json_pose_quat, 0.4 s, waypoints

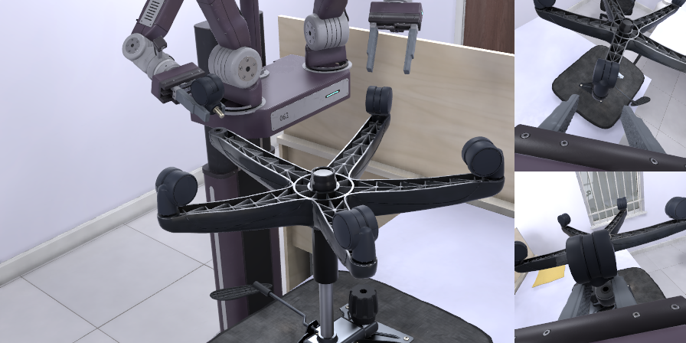R 277 -474 557, 94 -7 -34, -8 -100 -3, 31. L 495 -139 602, 25 -59 -77, -92 -40 0, 70. Camera 1377 -1449 1123, -64 63 -44, 73 68 -6
{"right": {"position": [0.277, -0.474, 0.557], "rotation": [0.012, 0.817, -0.041, 0.574], "gripper": 0.031}, "left": {"position": [0.495, -0.139, 0.602], "rotation": [0.188, 0.787, -0.514, 0.284], "gripper": 0.070}}

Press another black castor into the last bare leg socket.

{"right": {"position": [0.277, -0.474, 0.546], "rotation": [0.012, 0.818, -0.042, 0.574], "gripper": 0.000}}
